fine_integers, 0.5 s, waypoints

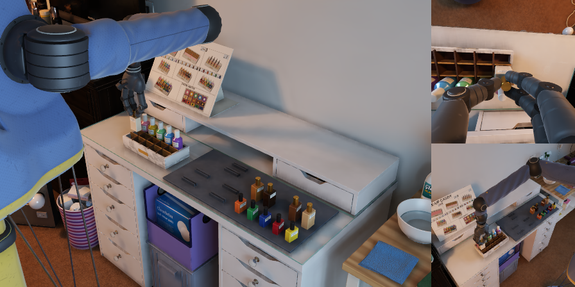R 751 188 164, 2 8 -100, 19 98 8, 4, tips 0 -14 176, 15 13 178, -15 12 178. Base. Camera -639 -1132 1136, 71 48 -51, 55 -83 -1
75064,18810,16389,2994,31113,1236,365,0,-1365,17624,1517,1251,17778,-1517,1248,17803,0,0,0

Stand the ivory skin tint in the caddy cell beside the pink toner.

75336,18694,14403,2965,30951,953,0,0,-324,17207,1517,469,17491,-1517,375,17483,-3,-2,-1
